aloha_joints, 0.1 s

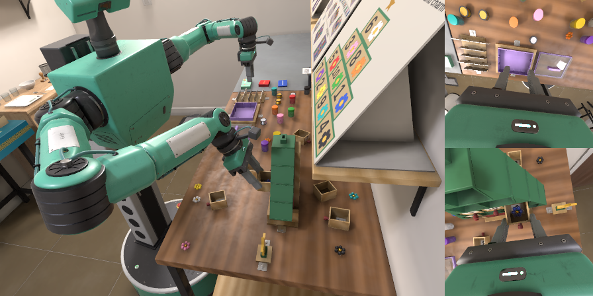R joints 99 36 -107 122 -121 70 -96, 561 -93 149, 50 9 -86, 18 -98 0, 47. L joints 114 98 -102 134 95 -101 46, 345 448 211, 0 1 -100, 15 -99 -1, 40. Torso joints 608. Base. Camera 781 -629 697, -41 69 -59, 90 41 -14
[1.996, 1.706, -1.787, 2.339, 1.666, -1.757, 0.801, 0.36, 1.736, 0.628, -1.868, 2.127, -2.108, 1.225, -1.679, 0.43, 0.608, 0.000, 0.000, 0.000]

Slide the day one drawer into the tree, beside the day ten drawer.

[1.996, 1.707, -1.787, 2.339, 1.666, -1.757, 0.800, 0.36, 1.732, 0.623, -1.867, 2.111, -2.106, 1.217, -1.689, 0.34, 0.608, 0.000, 0.000, 0.000]
